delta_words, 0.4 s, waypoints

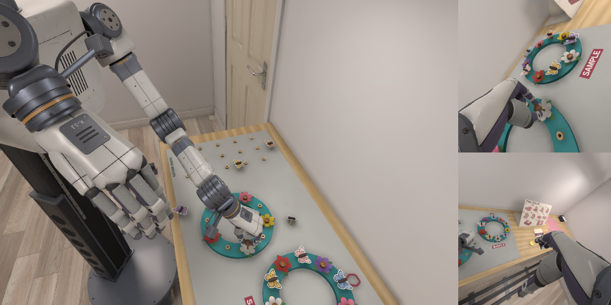R -137 294 222, 0 100 0, 87 0 -50, 96, tips 15 -12 123, 21 106 124, 4 106 125, -13 107 122, -28 104 102. L 59 734 390, 0 100 0, -98 0 21, 5, tips 15 -34 124, 15 -61 126, 7 -45 63, -10 -43 56, -22 -41 51. Base. Camera 800, 0 68 73, 100 0 0

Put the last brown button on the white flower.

R near 1 L down 20 close 5t501488496i502512496m500500500r500501500l501500501 B500500500
